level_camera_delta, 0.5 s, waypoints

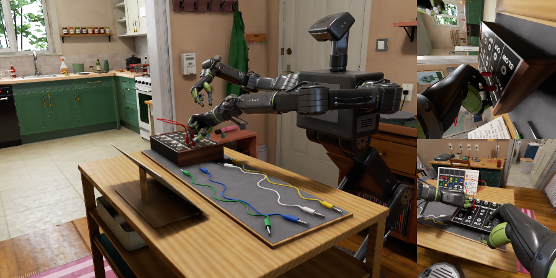R -19 251 1480, 30 81 -50, -87 1 -50, 13, tips 15 27 125, 15 66 125, 6 44 74, -10 40 66, -22 39 59. L -80 356 1251, -65 71 -27, 44 7 -89, 1, tips 16 -34 106, 19 -56 108, 7 -45 63, -10 -43 56, -22 -42 51. Base. Camera 450, -1 27 96, 100 3 0

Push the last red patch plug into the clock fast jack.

R500500500500500500501t500500500i500500500m500500499r500500500l501500499 L496521497500500499499t503483491i504519488m500500500r500500500l501501501 B500500500
